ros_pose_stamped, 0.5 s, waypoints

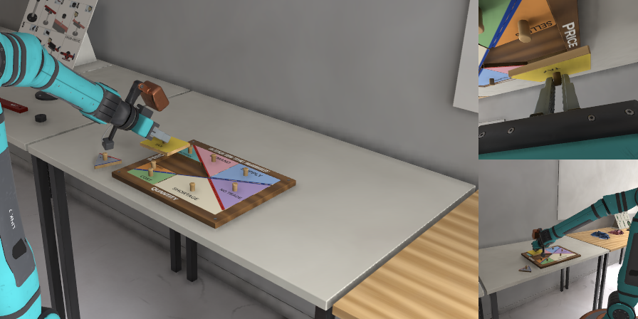R 557 349 86, 79 12 -61, -15 99 1, 13. Base. Camera -124 -1105 776, 48 76 -43, 85 -53 1
pose: {position: {x: 0.5570, y: 0.3492, z: 0.0861}, orientation: {x: -0.067, y: 0.894, z: 0.036, w: 0.442}}
gripper: {position: 0.0126}
base: {forward: 0.0000, left: 0.0000, turn_left: 0.000}

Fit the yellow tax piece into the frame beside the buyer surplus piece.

pose: {position: {x: 0.5768, y: 0.3200, z: 0.0517}, orientation: {x: -0.040, y: 0.893, z: 0.021, w: 0.447}}
gripper: {position: 0.0000}
